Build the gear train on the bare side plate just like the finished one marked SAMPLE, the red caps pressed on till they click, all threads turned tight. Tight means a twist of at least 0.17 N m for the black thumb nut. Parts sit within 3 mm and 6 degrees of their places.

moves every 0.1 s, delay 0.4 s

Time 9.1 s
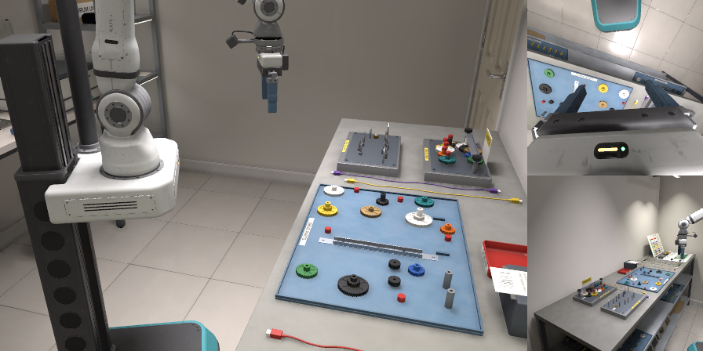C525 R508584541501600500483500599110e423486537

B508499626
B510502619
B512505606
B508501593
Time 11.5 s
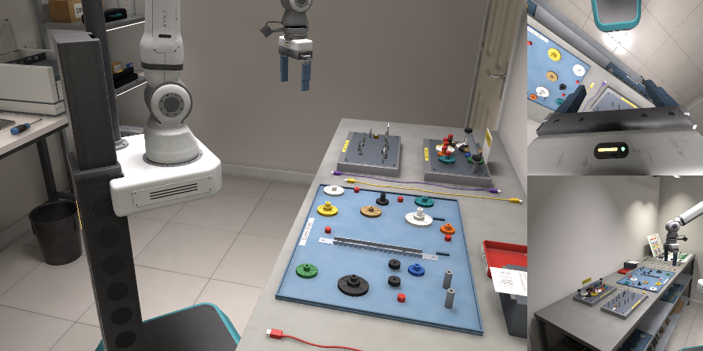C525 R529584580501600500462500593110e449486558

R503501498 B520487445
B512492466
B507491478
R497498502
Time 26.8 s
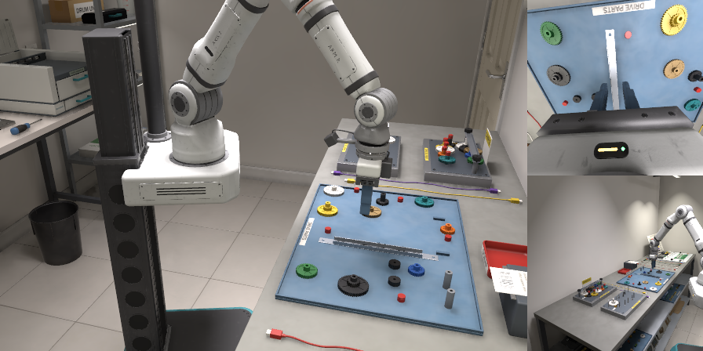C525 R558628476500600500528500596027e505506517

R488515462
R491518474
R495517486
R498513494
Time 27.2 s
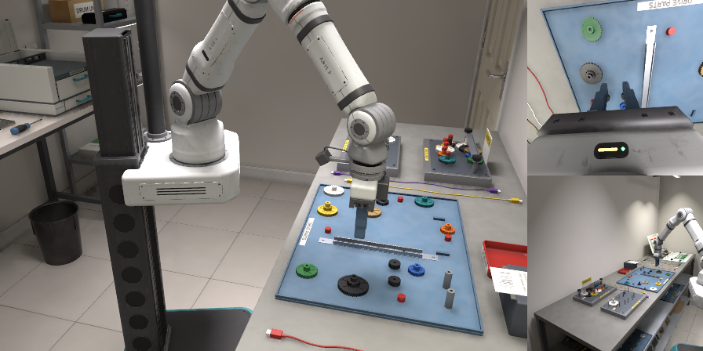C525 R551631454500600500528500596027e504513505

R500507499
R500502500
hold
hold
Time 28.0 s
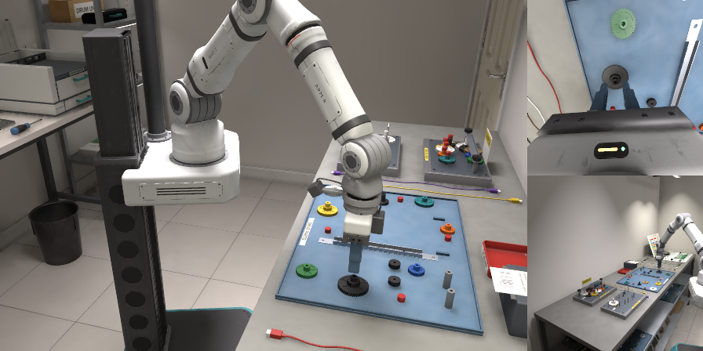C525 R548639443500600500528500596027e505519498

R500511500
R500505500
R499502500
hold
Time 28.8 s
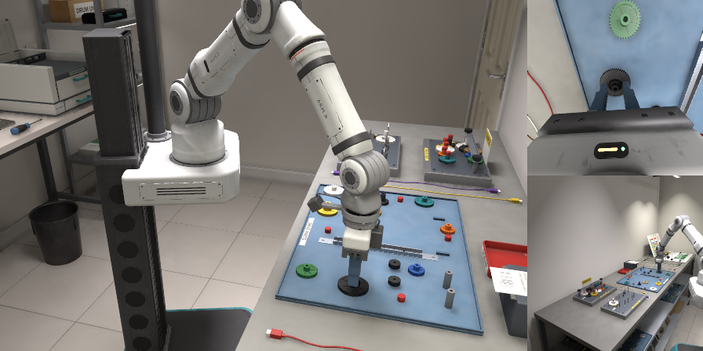C525 R548647443500600500528500596027e507523495

hold
hold
hold
hold
hold
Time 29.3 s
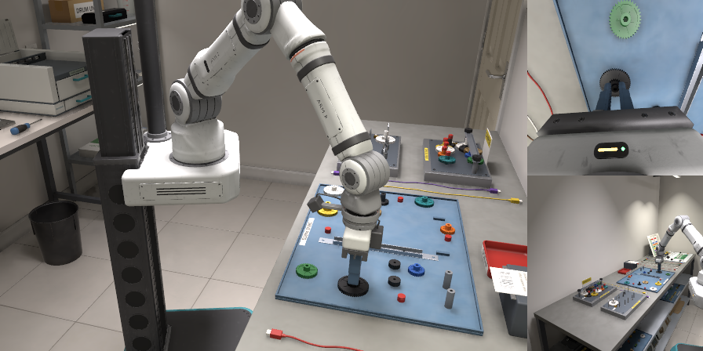C525 R548647443500600500528500596013e507523495

R500488500
R500475501
R502462505
R504456512
R509461526
R512470540
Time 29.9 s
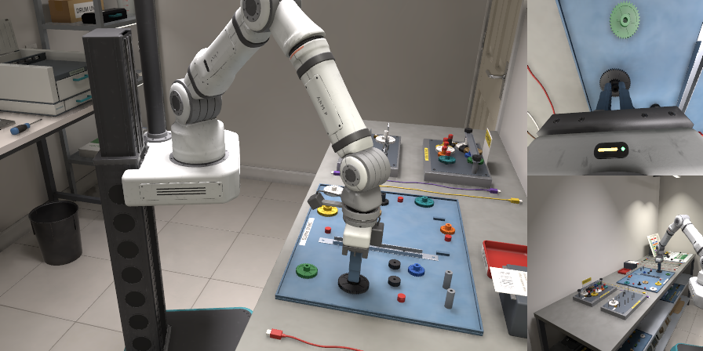C525 R548642443500600500528500596013e506520497

R515482548
R517491551
R517497552
R517498553
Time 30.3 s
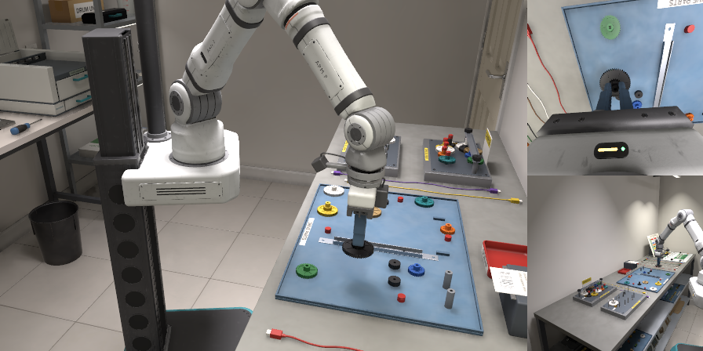C525 R552626454500600499528501596013e502510508

R517499553
R517500553
R517500552
R517500552
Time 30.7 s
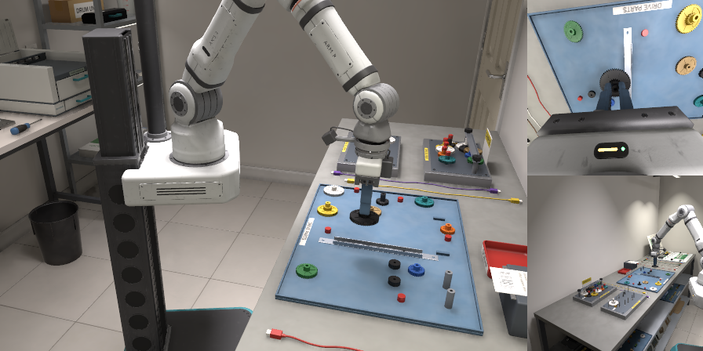C525 R559623477500600499528501596013e504504521

R516500553
R516500553
R517499552
R517500552
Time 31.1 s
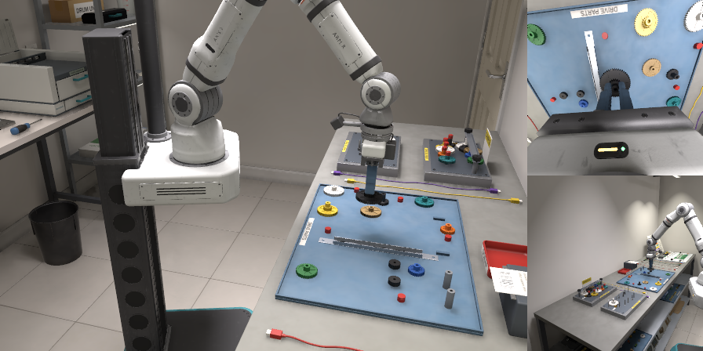C525 R566623500500600499528501596013e506501532

R517500553
R517500553
R518500552
R518500552
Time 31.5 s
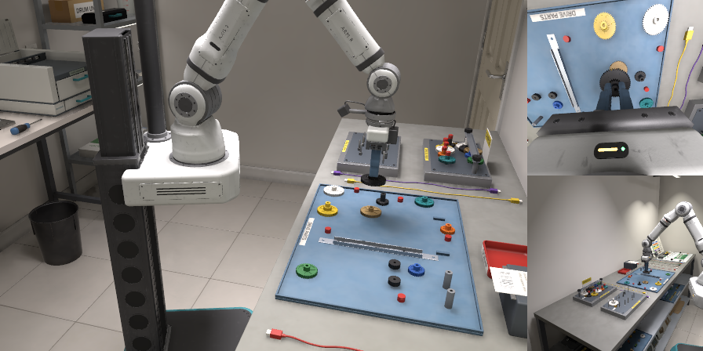C525 R574623523500600499528500596013e509501542

R517500553
R517500553
R517500552
R518499552
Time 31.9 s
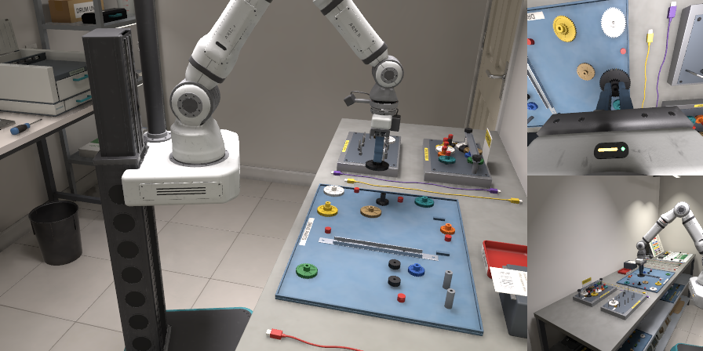C525 R581623547500600500528500596013e513502552

R518500553500500500500
R517500553
R517500552
R517500552
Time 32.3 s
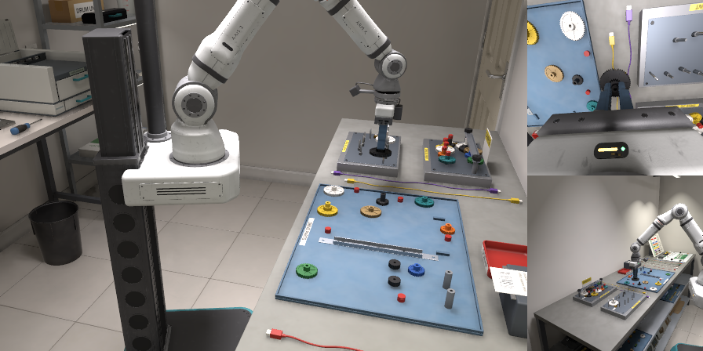C525 R589623570500600500528500596013e517505563

R518500552
R517500553
R517500552
R516501549
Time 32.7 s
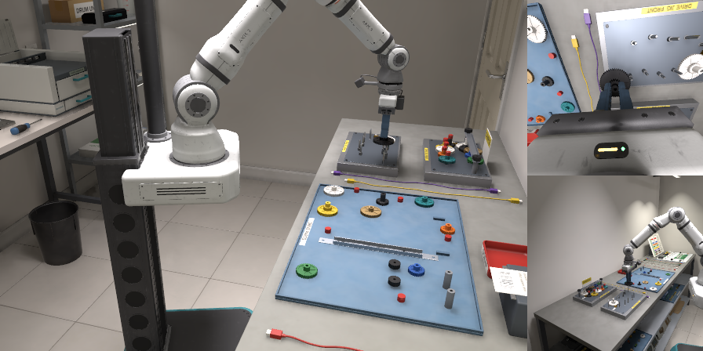C525 R596623593500600499528501596013e523511574

R513506540
R510511529
R505513516
R501512506
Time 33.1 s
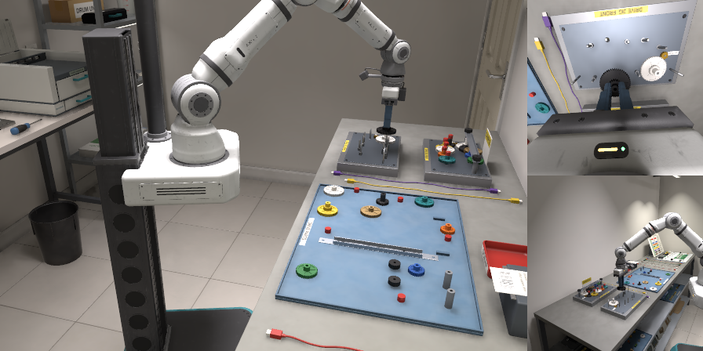C525 R603624616500600499528501596013e528520585

R500507500
R500502499
hold
hold
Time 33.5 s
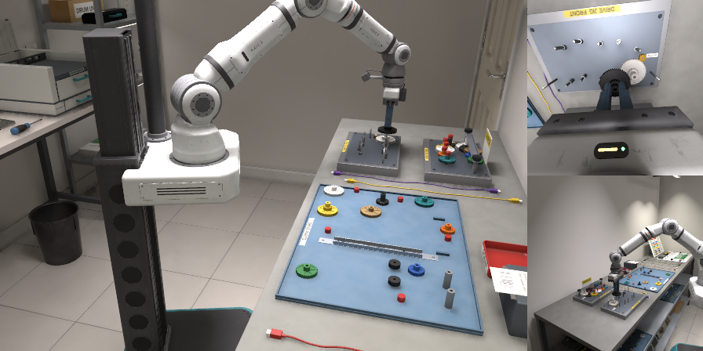C525 R606629624500600500528500596013e531527590

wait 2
R500501500
R500502500
R500503500
R500504500
R499505500
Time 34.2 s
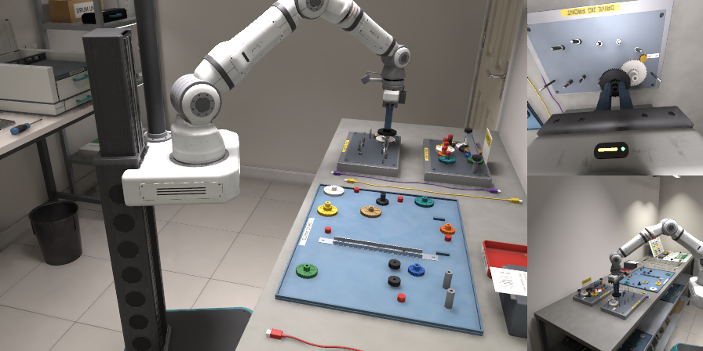C525 R606630624500600500528500596013e532527590

R499505500
R500505500
R500505500
R500505500
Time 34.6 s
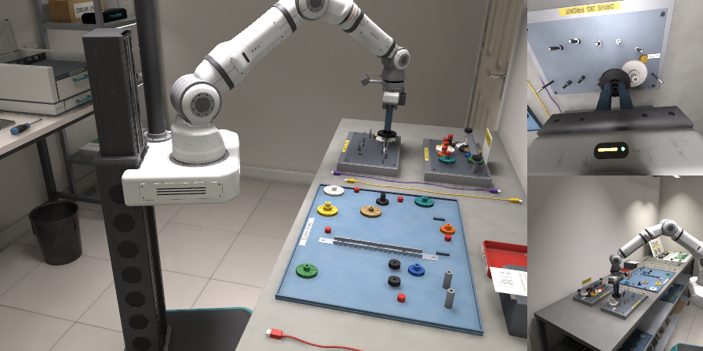C525 R606632624500600500528500596013e532528591

R500505500
R500505500
R499504500
R499504500
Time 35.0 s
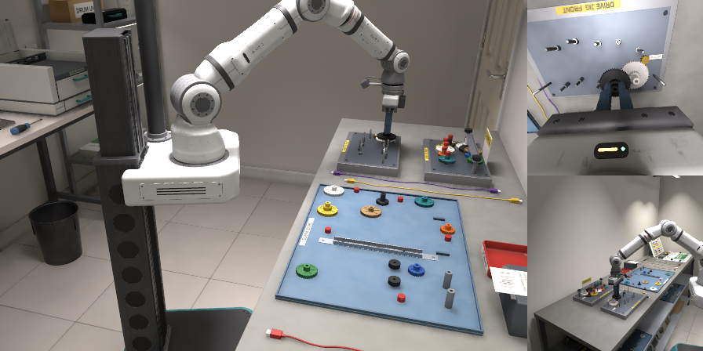C525 R606634624500600500528500596013e533529591

R500504500
R500505500
R500505500
hold
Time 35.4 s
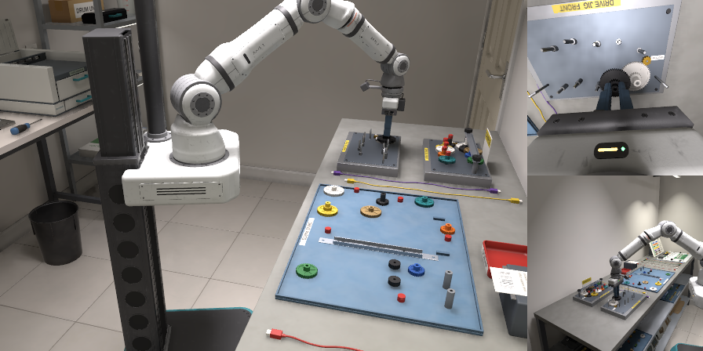C525 R606636624500600500528500596013e533530591

R499501500
hold
hold
R500500500500500500514
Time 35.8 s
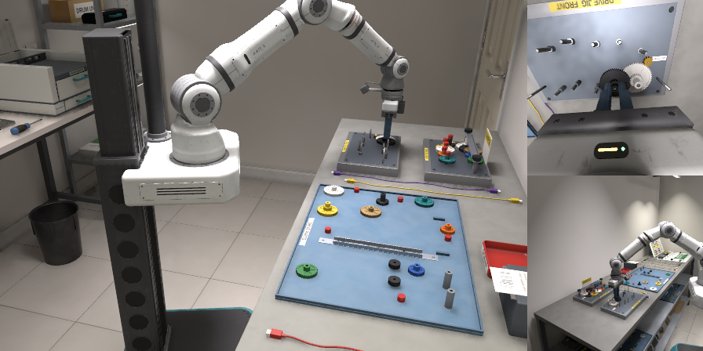C525 R606638624500600500528500596013e534531591

hold
hold
hold
hold
hold
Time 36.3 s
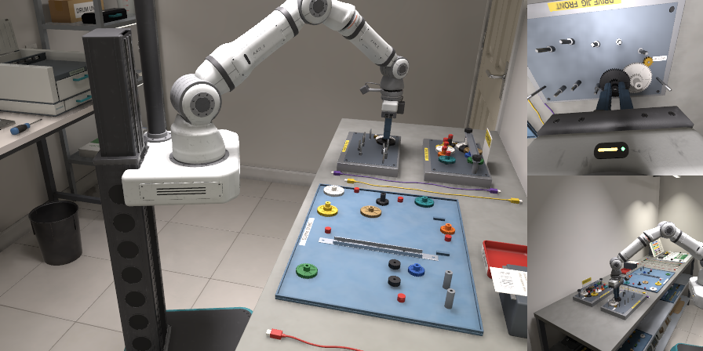C525 R606638624500600500528500596020e534531591

hold
R499490499
R498480496
R494476483
R490479469
R486487457
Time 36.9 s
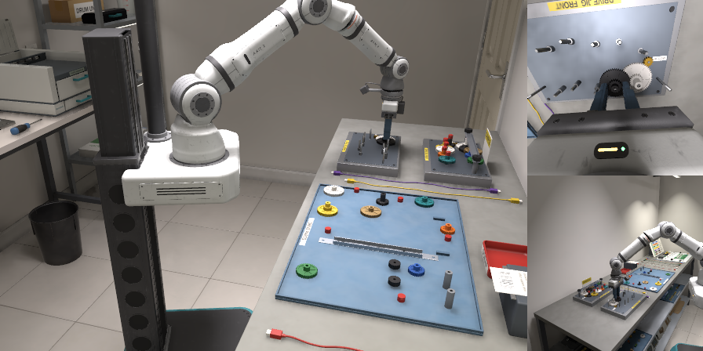C525 R606638624500600500528500596027e533530591

R484495450
R483499448
R483500448
R482500447
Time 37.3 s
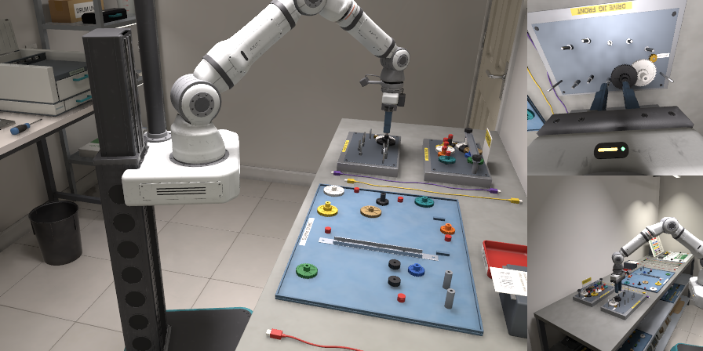C525 R603629615500600500528500596027e528520584

R482499447
R483499448
R483499448
R483500448
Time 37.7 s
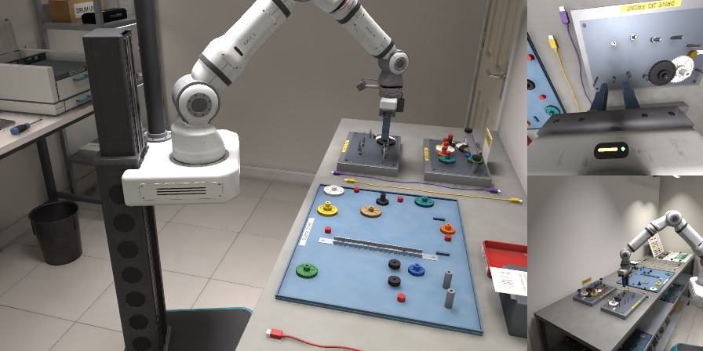C525 R596628592500600500528500596027e524512572

R483500448
R483500448
R483500448
R483502448
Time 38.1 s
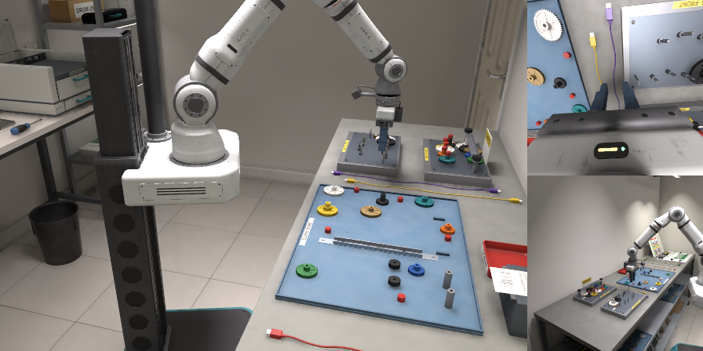C525 R588628569500600500528500596027e519507561

R483505448
R483510450
R485514453
R488519464
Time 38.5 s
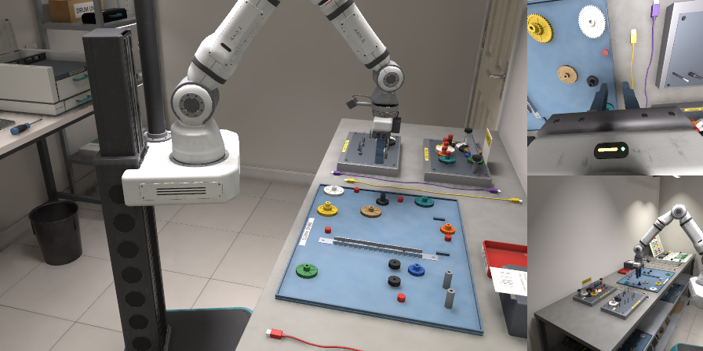C525 R581628546500600500528500596027e515504550

R492522476
R496520488
R499514496
R500507499
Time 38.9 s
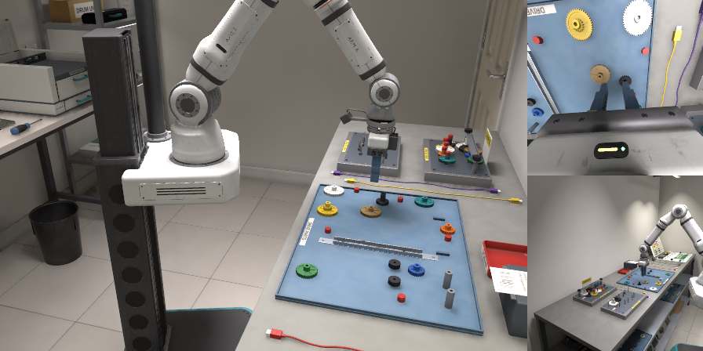C525 R574634525500600500528500596027e516505540

hold
hold
hold
R500506500
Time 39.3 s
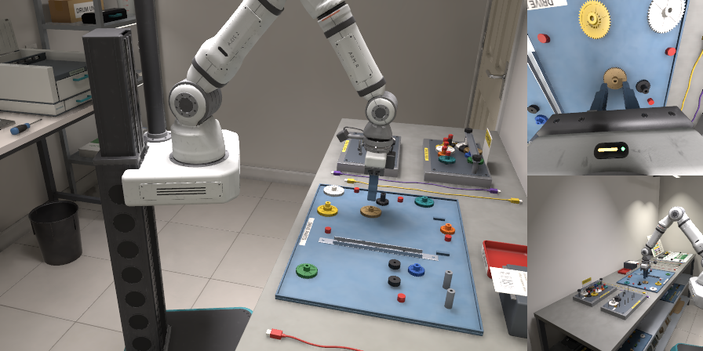C525 R573641520500600500528500596027e519509537

R501513500
R501517500
R500516500
R500511500
